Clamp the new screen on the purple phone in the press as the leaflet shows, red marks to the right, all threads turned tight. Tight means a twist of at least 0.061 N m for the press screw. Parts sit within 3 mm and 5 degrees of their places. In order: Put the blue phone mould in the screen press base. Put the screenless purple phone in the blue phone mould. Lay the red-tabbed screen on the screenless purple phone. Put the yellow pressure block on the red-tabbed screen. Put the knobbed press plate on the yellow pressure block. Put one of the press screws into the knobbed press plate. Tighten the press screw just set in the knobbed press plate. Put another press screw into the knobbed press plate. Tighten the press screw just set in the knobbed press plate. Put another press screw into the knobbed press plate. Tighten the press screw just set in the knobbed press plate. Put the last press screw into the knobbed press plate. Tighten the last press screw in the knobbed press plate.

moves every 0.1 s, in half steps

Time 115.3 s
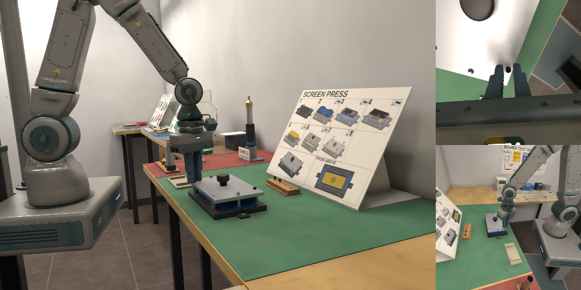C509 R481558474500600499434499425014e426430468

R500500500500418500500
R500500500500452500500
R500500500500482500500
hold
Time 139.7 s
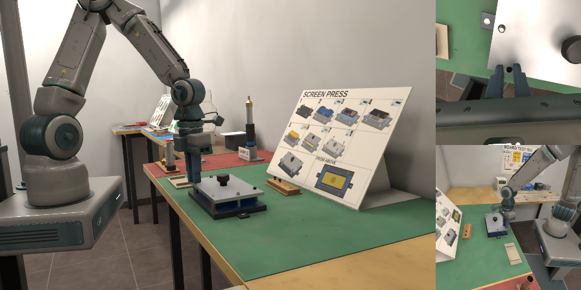C509 R481558474500600499570500429013e424435497

R500498500500390500500
R499498498500390500500
R500500500500390500500
R500500500500392500500
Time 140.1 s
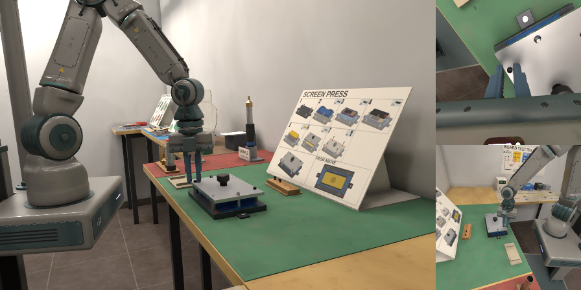C509 R481558474500600499600500504013e424433488

R500500500500402500500
R500498500500416500500
R500500500500448500500
R500500500500480500500
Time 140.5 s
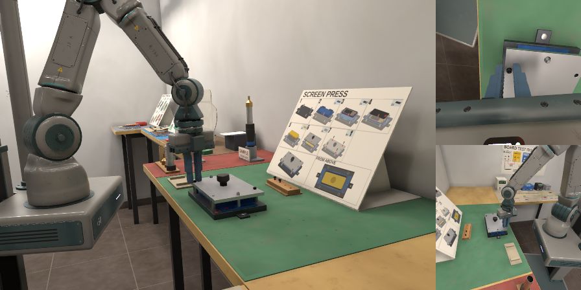C509 R481558474500600499585500553013e424431483

hold
hold
R500500500500524500487
R500500500500548500500
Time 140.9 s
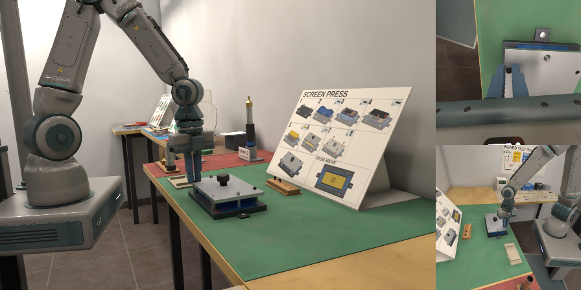C509 R481558474500600499590500543007e424432483

R500500500500556500500
R497500497500554500500
R497500497500542500500
R500500500500480500500
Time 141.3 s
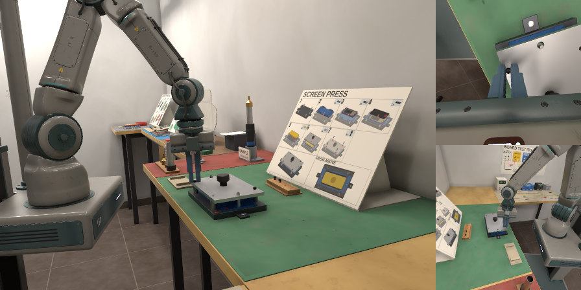C509 R481558474501600499599499514007e424432485

hold
hold
hold
hold
R500500500500500500515
